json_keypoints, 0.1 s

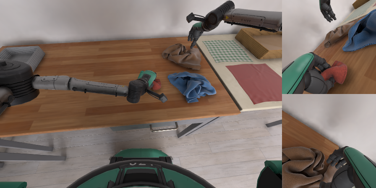R 729 -299 919, 8 -1 -100, 99 -8 9, 50, tips 15 15 125, 21 79 125, 4 79 125, -13 80 122, -28 82 110. L 493 -56 822, 35 -14 -93, -85 37 -37, 9, tips 17 -40 121, 21 -64 125, 4 -64 125, -13 -61 122, -27 -62 109. Base. Head 0 49. Camera 137 0 1265, 55 0 -84, 0 -100 0
{"right": {"points": [719.2, -297.5, 1038.9, 694.8, -296.2, 916.3, 764.0, -301.5, 922.3], "thumb": [14.8, 14.6, 124.6], "index": [21.2, 79.3, 125.4], "middle": [4.1, 79.3, 125.2], "ring": [-12.8, 79.8, 122.0], "little": [-27.7, 81.5, 109.6]}, "left": {"points": [451.3, -40.1, 933.7, 480.5, -51.1, 816.9, 505.2, -61.9, 827.7], "thumb": [16.6, -39.9, 121.5], "index": [20.9, -63.9, 125.0], "middle": [4.1, -64.0, 125.0], "ring": [-12.7, -60.5, 122.0], "little": [-27.3, -62.3, 109.2]}, "base": [0.0, 0.0, 0.000], "head": [-0.001, 0.850]}

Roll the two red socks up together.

{"right": {"points": [719.6, -297.6, 1038.5, 695.0, -296.3, 916.0, 764.5, -301.6, 921.9], "thumb": [14.9, 14.3, 124.6], "index": [21.2, 79.5, 125.4], "ring": [-12.8, 80.0, 122.0], "little": [-27.6, 81.1, 109.5]}, "left": {"points": [451.9, -39.8, 931.6, 487.0, -53.5, 817.2, 503.9, -60.8, 825.0], "thumb": [17.6, -51.3, 116.6], "index": [19.9, -51.4, 121.0], "middle": [4.3, -57.8, 123.1], "ring": [-12.7, -58.8, 121.9], "little": [-27.3, -60.9, 109.2]}, "base": [0.2, 0.1, 0.000], "head": [-0.003, 0.848]}
